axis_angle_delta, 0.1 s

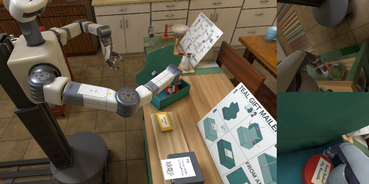R 712 -104 28, 6 -4 -100, 51 86 0, 81, tips 15 -1 125, 24 96 127, 6 93 125, -10 43 56, -22 42 51. L 438 138 124, 69 -32 -65, 72 35 60, 41, tips 15 -19 124, 24 -75 125, 6 -74 125, -10 -40 66, -21 -39 60. Base. Camera 294 -867 763, 19 72 -66, 96 -29 -4

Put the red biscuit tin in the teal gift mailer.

right position: -0.1 0.0 -0.7; rotation: -0.24 -0.93 0.27 0.1; gripper: 6.6; thumb: 0.0 1.7 0.2; index: 0.0 -0.5 0.1; middle: 0.0 -1.2 -0.1; ring: 0.0 0.0 -0.1; little: 0.0 0.0 0.0
left position: 0.0 0.0 0.0; gripper: 4.0; middle: 0.0 0.0 0.0; little: 0.0 0.0 0.0
base: 0.0 0.0 0.0
